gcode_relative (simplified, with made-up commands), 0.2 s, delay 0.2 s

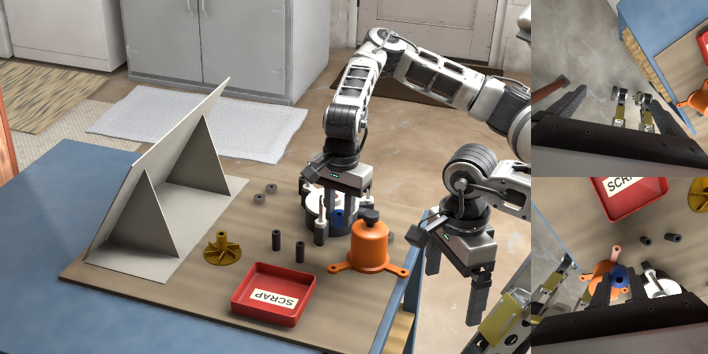R 458 -157 133, -1 0 -100, 62 -78 0, 29. L 433 212 233, 0 0 -100, 0 -100 0, 110. Base. Camera 949 947 963, -25 -81 -52, -95 30 -1

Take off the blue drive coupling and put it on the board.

T1 G91 G1 X7.6 Y23.7 Z-37.1 A0.1 B0.3 C1.8 S0.2
